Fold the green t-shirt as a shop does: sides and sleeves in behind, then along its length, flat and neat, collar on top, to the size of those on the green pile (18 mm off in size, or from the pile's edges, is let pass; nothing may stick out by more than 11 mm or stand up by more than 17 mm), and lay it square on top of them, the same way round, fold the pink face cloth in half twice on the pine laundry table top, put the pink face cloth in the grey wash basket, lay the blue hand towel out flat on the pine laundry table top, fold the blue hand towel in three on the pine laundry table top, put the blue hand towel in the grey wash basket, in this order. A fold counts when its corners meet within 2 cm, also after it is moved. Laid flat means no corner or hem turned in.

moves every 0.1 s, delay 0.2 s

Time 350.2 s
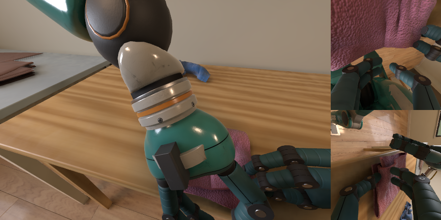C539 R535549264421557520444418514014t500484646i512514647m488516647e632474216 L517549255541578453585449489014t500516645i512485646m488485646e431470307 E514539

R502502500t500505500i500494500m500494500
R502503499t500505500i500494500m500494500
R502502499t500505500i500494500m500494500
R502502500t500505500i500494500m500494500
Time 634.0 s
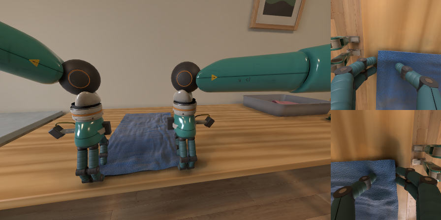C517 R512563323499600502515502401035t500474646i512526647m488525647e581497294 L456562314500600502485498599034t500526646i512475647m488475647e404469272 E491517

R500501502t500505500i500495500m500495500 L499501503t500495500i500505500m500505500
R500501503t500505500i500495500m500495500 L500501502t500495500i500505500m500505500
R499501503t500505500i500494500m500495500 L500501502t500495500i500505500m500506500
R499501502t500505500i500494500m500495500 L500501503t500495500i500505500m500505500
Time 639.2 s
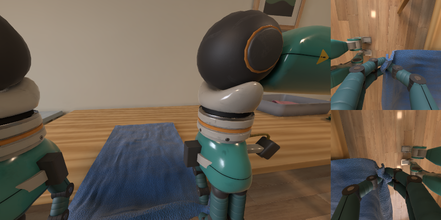C517 R518554284500600501515501401001t500487645i512504646m488505647e592498290 L462553276500600501485499599000t500509646i512493648m488493648e396461266 E491517

R498483515 L498484515
R498483517 L497484517
R497483519501500500500 L497483519501500500500
R497483520502500500500 L497483520502500500500
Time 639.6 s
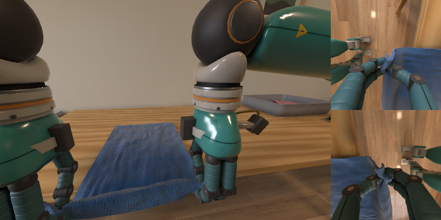C517 R516546291500600500515500401001t500487645i512505646m488505647e591494292 L460545283500600501485499599000t500509646i512493648m488493648e395457264 E491517

R497484521502500501500 L497485521e502490499
R497488521502500501500 L497488522502500500500e503491500
R497491522503500500500 L497491522503500500500
R497492523503500500500 L496493523503500501500
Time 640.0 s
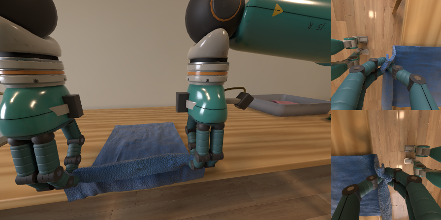C517 R515541300499600503515503401001t500487645i512504646m488505647e590489294 L459540291500600503485497599000t500509646i512493647m488493648e395453264 E491517

R497494524503500500500 L496495524503500501500
R497496524504500501500 L497496524504500500500
R497498523504500501500 L497498523504500500500
R497499523504500500500 L497500523504500501500
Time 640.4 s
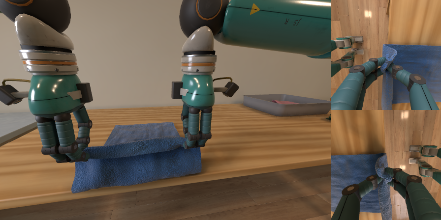C517 R514538310499600508515508401001t500487645i512504646m488505647e588487295 L458537302499600508485492599000t500509646i512494647m488493648e396452264 E491517

R496503523504500500500 L496503523504500501500
R496507523503500501500 L496507523503500500500
R497510523503500501500 L497510522503500500500
R498512522504500501500 L497512522504500501500
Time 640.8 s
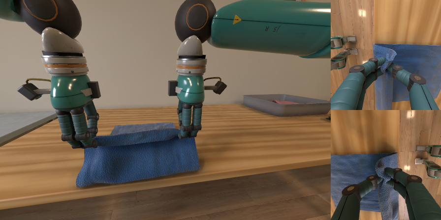C517 R512540322498599513515513402001t500487645i512504646m488505647e586487296 L456539313498599513485487598000t500510646i512494647m488493648e398455266 E491517

R498513520504500500500 L497513521504500501500
R497514519504501500500 L497514519504500500500e507507506
R497515519504500501500 L497515518504500500500
R498516518503500501500 L498516517503500501500
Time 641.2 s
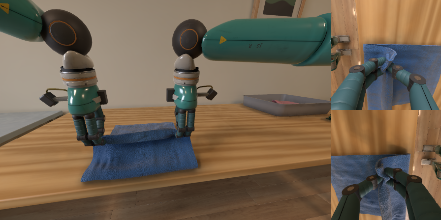C517 R511545330498598518515518403001t500487645i512504646m488505647e583489296 L454544321497598518485482597000t500510646i512494647m488493647e401458269 E491517

R499516515503500500500 L498517515503500501500
R499516512503500500500 L498515512503500500500
R498514508 L498513508502500500500
R499512506502500501500 L499512506
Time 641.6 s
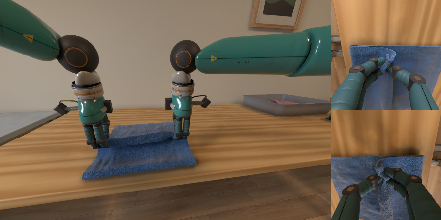C517 R510552337497598522515522404001t500487645i512504646m488505647e581492296 L453551328497597522485478596000t500510646i512494647m488493647e404463271 E491517

R500509505 L499510505501500500500
R500507503 L499508503
R500504501 L500504501501500500500
hold
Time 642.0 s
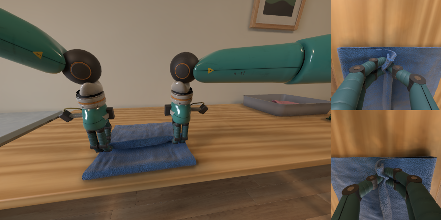C517 R509556339496597524515524404001t500487645i512504646m488505647e580494296 L453556330497597523485476596000t500510646i512494647m488493647e405466272 E491517

hold
hold
R500497499 L500497500
R500494498 L500494499499500500500
R501491497499500500500 L500491497
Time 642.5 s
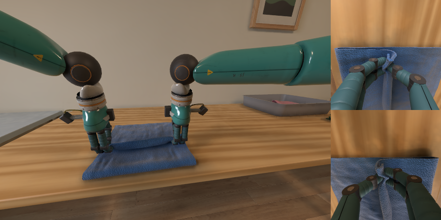C517 R509556339496597524515524404001t500487645i512504646m488505647e580494295 L453556330497597524486476596000t500510646i512494647m488493647e405466272 E491517

R501490496498500499500 L500490495499500500500
R501488495498500499500 L500487494498500500500
R501486493498500500500e503490501 L500486492497500500500
R502484490497500500500 L501485490497500499500
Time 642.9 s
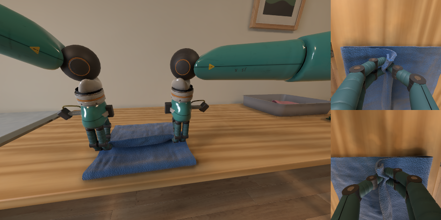C517 R509553337497598522515522404001t500487645i512504646m488505647e581492296 L453552329497597522486477596000t500510646i512494647m488493647e403463271 E491517

R502483487497500500500 L501484487497500499500
R502484483497500499500 L502484483497499500500
R503484481497501499500 L502483481497499500500
R503485480496501499500 L503484480496500499500
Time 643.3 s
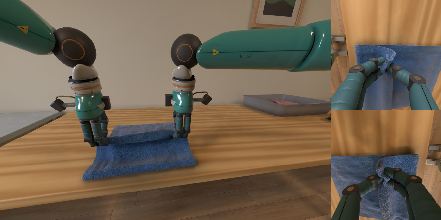C517 R510546332497598518515519403001t500487645i512504646m488505647e583488296 L454545324498598518485482597000t500510646i512494647m488493647e401459269 E491517

R503487479495500499500 L503487479495500499500
R503489479495500500500 L502489478495500500500e496489495
R504490478496500500500 L503490478496500500500e496489495
R504493476496500499500 L503493477496500499500e496493495
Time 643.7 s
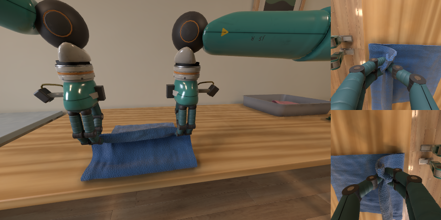C517 R512540323498599513515513402001t500487645i512504646m488505647e585486296 L455539314498599512485487598000t500510646i512494647m488493647e399455267 E491517

R503496476496500499500 L503496477495500499500
R503501477495500499500 L503500476495500499500
R504504476495500499500 L503504475496500500500
R504505476496500500500 L503506476496500500500
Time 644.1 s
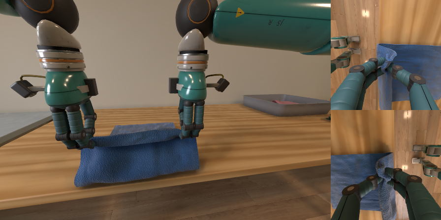C517 R513537313499600507515507401001t500487645i512504646m488505647e587486295 L457536304499600506485494599000t500509646i512493647m488493647e397452265 E491517

R504508476497500500500 L503508476496500499500
R504513476497500499500 L503512475
R503516478 L503515477499500500500
R502513487501500500500 L502513487500500500500
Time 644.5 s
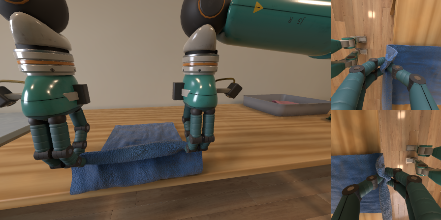C517 R515540302500600501515501401001t500487645i512504646m488505647e589489294 L458539293500600501485499599000t500509646i512493647m488493648e395454264 E491517

R501509498503500501500 L501509498502500500500
R499505512504500501500 L498505511504500501500
R497503521505500501500 L497503521506500501500
R496502525505500500500 L496502525506500501500e504499503
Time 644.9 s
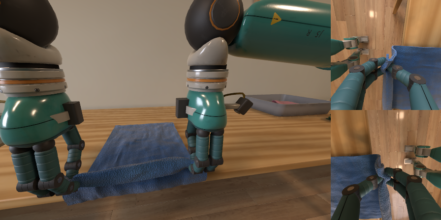C517 R515545299499600504515504401001t500487645i512504646m488505647e590491293 L459544290499600504485496599000t500509646i512493647m488493648e395456264 E491517

R497502524505500500500 L496503524505500501500e504499503
R497503524505500501500 L496503524505500501500
R497504523505500501500 L497504523505500501500
R497506523505500501500 L497506523505500500500
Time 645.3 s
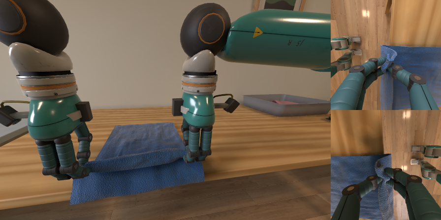C517 R514546308499599511515511402001t500487645i512504646m488505647e589491294 L457545300498599511485489598000t500509646i512493647m488493648e397456266 E491517

R497507522505500501500 L496508522505500500500
R497509520505500501500 L497509520504500500500
R498511518504500501500 L497510518504500501500
R498511515504500500500 L498511515504500501500
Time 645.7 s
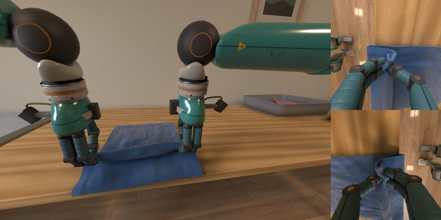C517 R512550320497598519515519403001t500487645i512504646m488505647e587492294 L456549311498598518485481597000t500509646i512493647m488493647e398460267 E491517

R498511512503500500500 L498511512503500500500
R499510510502500500500 L498510509502500500500
R500510507502500501500 L499510507
R500508505 L499509505501500500500
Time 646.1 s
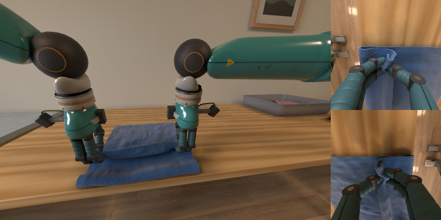C517 R511554325497597522515522404001t500487645i512504646m488505647e586494294 L455553316497597522485477596000t500510646i512493647m488493647e400463269 E491517

R500506503 L499506504
R499503502 L499503502501500500500
L500501500e502497501
hold
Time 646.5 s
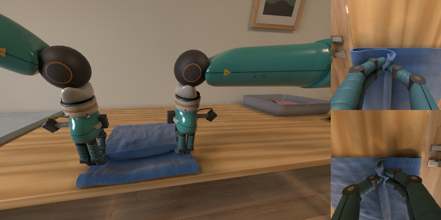C517 R511557327496597524515524404001t500487645i512504646m488505647e585496294 L455556319497597524485476596000t500510646i512494647m488493647e400465270 E491517

hold
R500500503 L500501502
R500501506 L499501504
R499502509 L499502506
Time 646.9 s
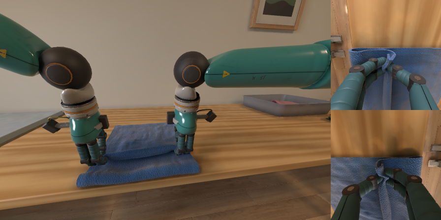C517 R511557327496597524515524404001t500487645i512504646m488505647e585496294 L455556319497597524485476596000t500510646i512494647m488493647e401464270 E491517

R499502510 L499502507
R499501511 L499502508
R499501511 L498501508
R499502509 L498501506
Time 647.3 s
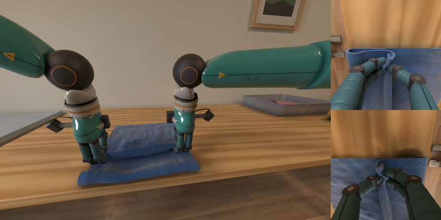C517 R510558332496597524515524404001t500487645i512504646m488505647e584496294 L454557322497597524485476596000t500510646i512494647m488493647e402465271 E491517

R499502507 L499501505
L500501503
hold
R501500500
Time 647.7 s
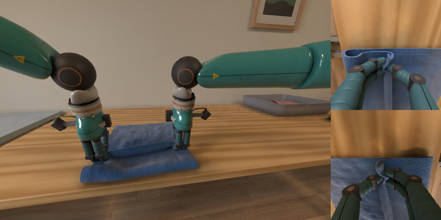C517 R510559335496597524515524404001t500487645i512504646m488505647e582496295 L454558324497597524485476596000t500510646i512494647m488493647e403466271 E491517

hold
hold
R500502500 L499502501
R500503500 L499504501
R500504500 L499504501
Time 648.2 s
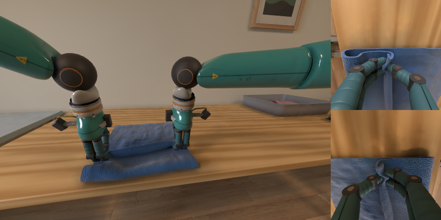C517 R510559335496597524515524404001t500487645i512504646m488505647e582496295 L454558324497597524485476596000t500510646i512494647m488493647e403466271 E491517

R501504500 L499504502
hold
L500501500
R500500501
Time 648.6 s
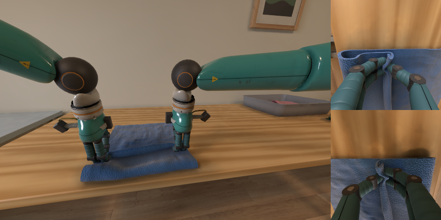C517 R510560335496597524515524404001t500487645i512504646m488505647e582497294 L454559325497597524485476596000t500510646i512494647m488493647e403468271 E491517

hold
Ri500494497 Lt500488495i500510496
R500500501t500500499i500504500m500503499 L500500501t500499498i500499499m500499499
R500500502t500482501i500524502m500523501 L499500502t500520501i500478501m500479501
R500499503t500470500i500533501m500534500 L499499503t500533500i500466500m500470500
R499499503t500469500m500531500 L500499503t500534500m500471500
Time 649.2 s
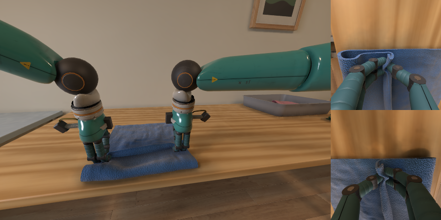C517 R510560335496597524515524404008t500484645i512509647m488509647e582496294 L454559325497597524485476596005t500513646i512490647m488490647e403467272 E491517

R499500503t500481499i500529498m500528498 L500500503t500522498i500469497m500468497
R499501503t500492500i500523498m500522498 L500502502t500509498i500475496m500474496
R499501502i500520497m500519498 L500502502t500502499i500479496m500478496
R499501502i500515498m500514499 L500502502i500485498m500484497
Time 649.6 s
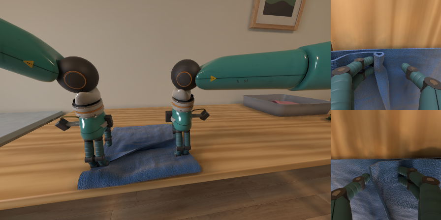C517 R510560337496597524514524404065t500455645i512538647m488538646e581496295 L453559327497597524485476596066t500544646i512461646m488461647e404467272 E491517

R500501502 L499502502
R500501502i500506500m500505500 L499502502i500495500m500495500
R499501502i500502501m500502501 L500501502i500498501m500499501
R499501502i500500501m500500501 L500501502i500501502m500502502
